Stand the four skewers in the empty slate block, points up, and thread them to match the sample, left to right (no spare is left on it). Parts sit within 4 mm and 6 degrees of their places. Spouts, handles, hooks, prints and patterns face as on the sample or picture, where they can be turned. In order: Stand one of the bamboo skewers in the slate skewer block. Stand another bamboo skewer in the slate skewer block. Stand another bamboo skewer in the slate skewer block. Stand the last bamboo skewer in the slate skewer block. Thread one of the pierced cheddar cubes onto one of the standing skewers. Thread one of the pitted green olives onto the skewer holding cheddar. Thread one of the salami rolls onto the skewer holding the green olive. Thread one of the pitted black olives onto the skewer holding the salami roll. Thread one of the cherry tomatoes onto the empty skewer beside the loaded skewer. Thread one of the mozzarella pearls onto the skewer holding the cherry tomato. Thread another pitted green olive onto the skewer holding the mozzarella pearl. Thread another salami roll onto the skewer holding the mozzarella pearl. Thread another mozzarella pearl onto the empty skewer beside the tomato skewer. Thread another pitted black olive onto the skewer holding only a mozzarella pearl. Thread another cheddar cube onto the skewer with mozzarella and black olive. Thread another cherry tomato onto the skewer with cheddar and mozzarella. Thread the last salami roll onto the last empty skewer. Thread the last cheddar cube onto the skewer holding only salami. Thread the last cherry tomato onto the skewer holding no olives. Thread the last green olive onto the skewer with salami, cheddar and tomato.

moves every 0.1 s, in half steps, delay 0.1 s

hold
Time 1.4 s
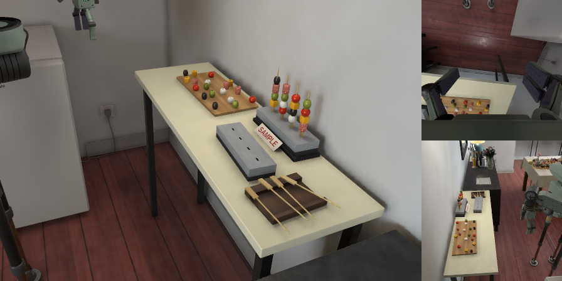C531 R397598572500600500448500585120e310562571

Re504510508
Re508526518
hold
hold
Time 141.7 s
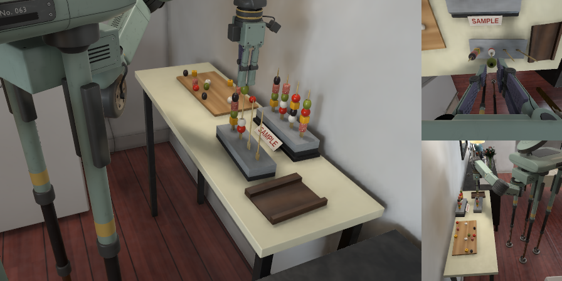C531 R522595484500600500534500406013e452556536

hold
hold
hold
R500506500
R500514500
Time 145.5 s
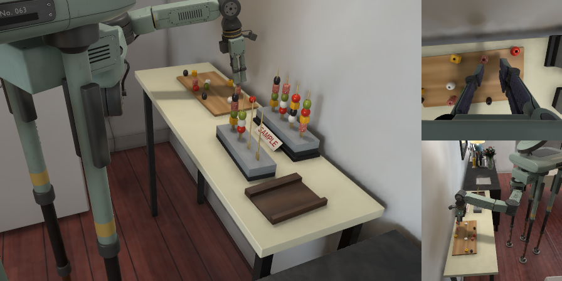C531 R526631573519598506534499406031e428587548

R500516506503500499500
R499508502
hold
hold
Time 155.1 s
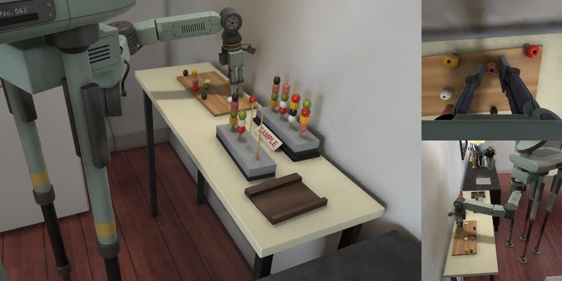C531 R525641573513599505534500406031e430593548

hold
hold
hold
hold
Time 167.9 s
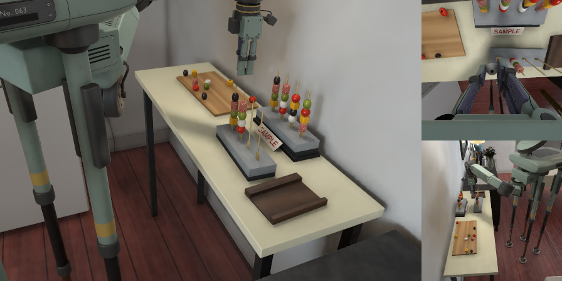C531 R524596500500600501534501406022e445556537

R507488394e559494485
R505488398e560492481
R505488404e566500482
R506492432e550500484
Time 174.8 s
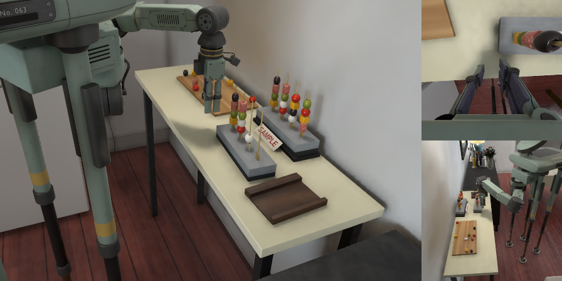C531 R500627511500600499534499406030e417581545

R492506610e454490487
R494504611e467502492
R495506613e475516497
R496508609e487514500
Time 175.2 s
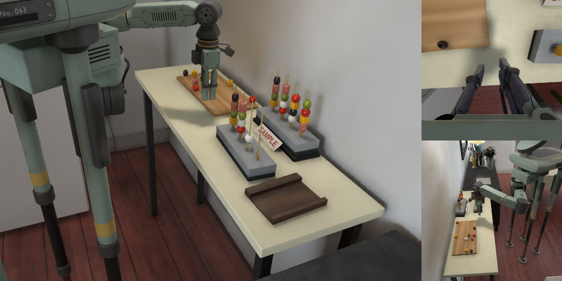C531 R498628535500600499534499406030e409582544

R496510609
R496516605
R496524594
R498526563
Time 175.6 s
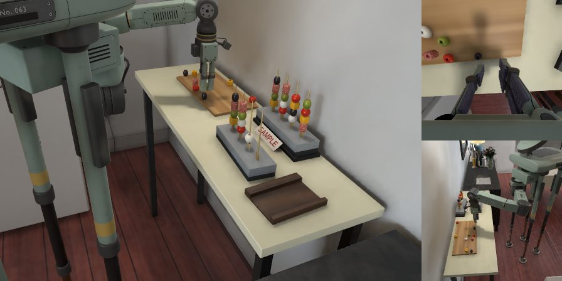C531 R497631557500600499534499406030e409585544

R501524532
R502516511
R501508504
hold
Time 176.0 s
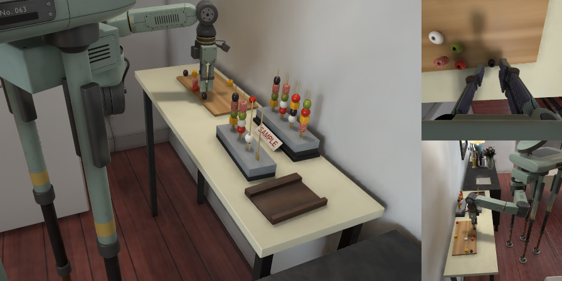C531 R497635562500600500534500406030e409587544

R502500501
hold
hold
hold
R500510500
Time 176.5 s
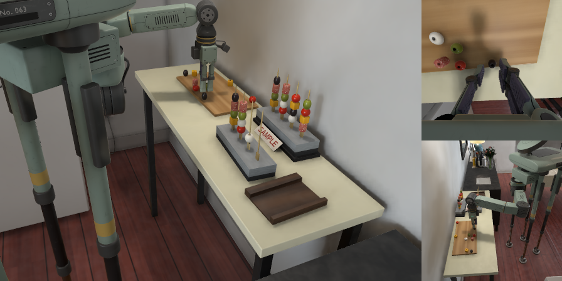C531 R497635562500600500534500406030e409587544

R500520500
R501528498
R501532498
R500528500
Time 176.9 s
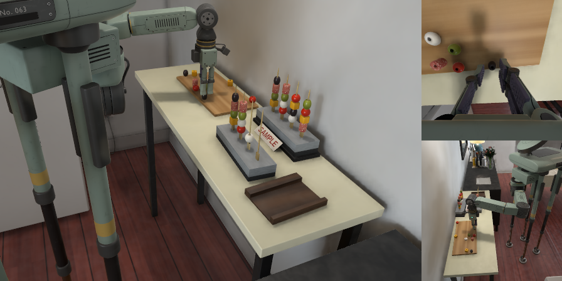C531 R497639561500600500534500406030e409589545

R500520500
R500510500
hold
hold
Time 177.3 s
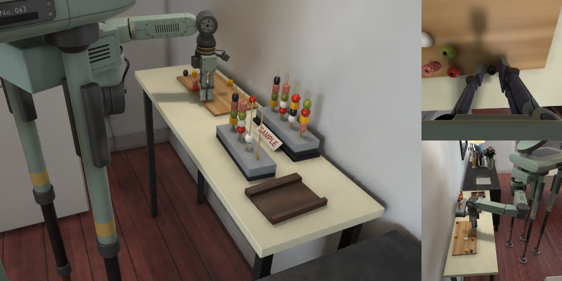C531 R497643562500600500534500406030e409590545

R500500500500502500488
hold
hold
hold
hold
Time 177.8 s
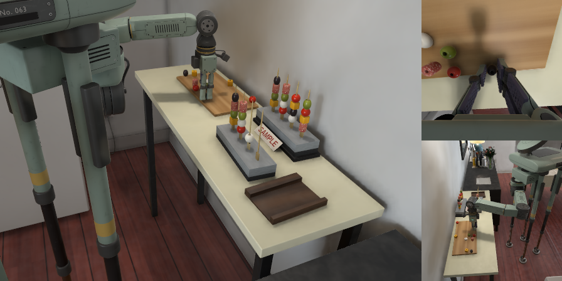C531 R497643562500600500534500406018e409590545

hold
R500484500
R501464498
R502436494
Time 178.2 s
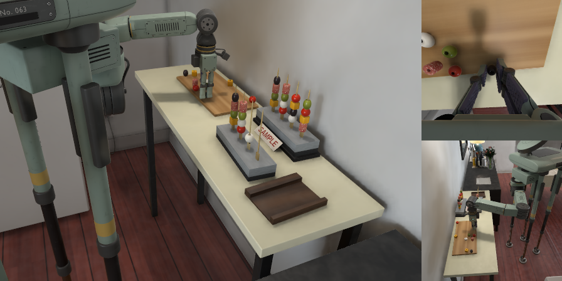C531 R497639561500600500534500406018e409589545

R504412489
R505398481e509422486
R508394473e511416483
R512398462
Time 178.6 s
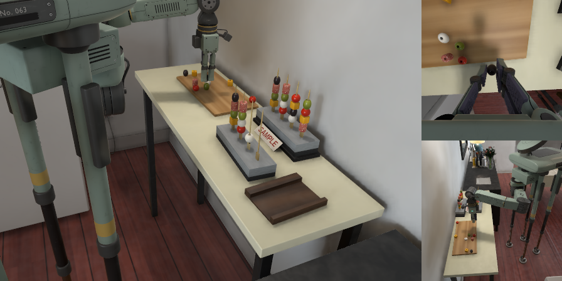C531 R498619558500600501534500406018e411574542

R516404450
R519416435
R524424422
R528442412
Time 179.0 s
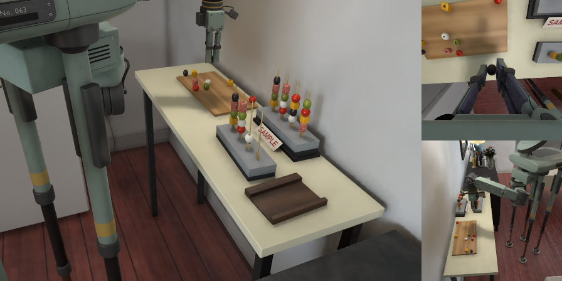C531 R502600544500600501534501406018e415563539

R530458405e537478497
R531474398e541482498
R531486396
R532494395
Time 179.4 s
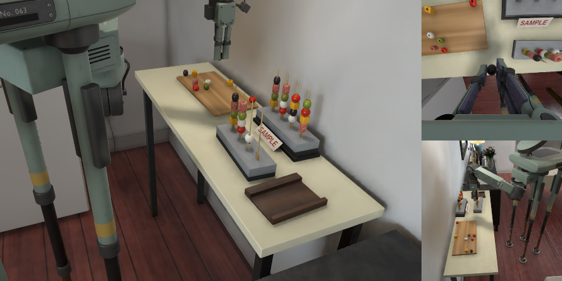C531 R509594523500600501534501406018e424557538

R532500395e553484496
R533502393e562494499
R533500393e578506503
R532500395e582504498
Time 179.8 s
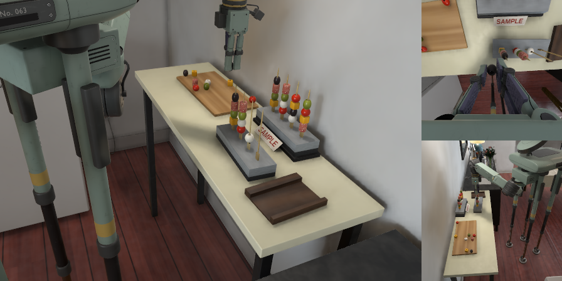C531 R516593500500600501534501406018e438555537

R533500397e589508494
R531500398e586500485
R529500404e582500481
R520500433e567510486
